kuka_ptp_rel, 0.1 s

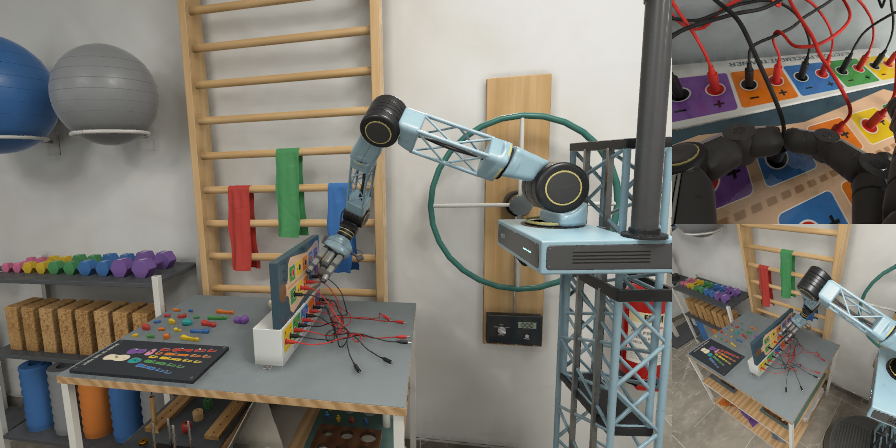R joints 1 63 -45 101 -82 -69 -4, 756 -265 973, 48 37 -79, -1 91 42, 0, tips 0 -13 157, 30 102 173, 0 9 159, -30 106 172. Torso joints 664. Camera 542 1211 1394, 10 -98 -15, -99 -10 -4

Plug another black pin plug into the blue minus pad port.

GRIP(11.1)
SET_thumb({thumb_x 0.0, thumb_y -5.0, thumb_z 1.6})
SET_index({index_x 0.0, index_y 2.1, index_z -1.6})
SET_middle({middle_x 0.0, middle_y 7.6, middle_z 2.6})
SET_ring({ring_x 0.0, ring_y 2.4, ring_z -2.3})
